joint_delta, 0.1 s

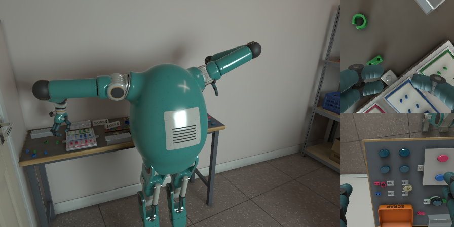R joints 72 127 -71 137 105 -69 -62, 251 -422 220, 0 -1 -100, 0 100 -1, 126, tips 0 -75 146, 12 74 147, -12 74 147. L joints 29 92 -41 99 -99 63 -25, 377 527 44, 6 9 -99, 71 -71 -2, 35, tips 0 27 130, 12 -25 130, -12 -26 130. Torso joints 470. Base. Camera -1087 456 722, 85 -38 -38, -40 -92 1

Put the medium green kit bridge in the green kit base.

R500500500500500499501500i500500500m500500500 L470510496473493481621500t500500500i500500500m500500500 B500500500
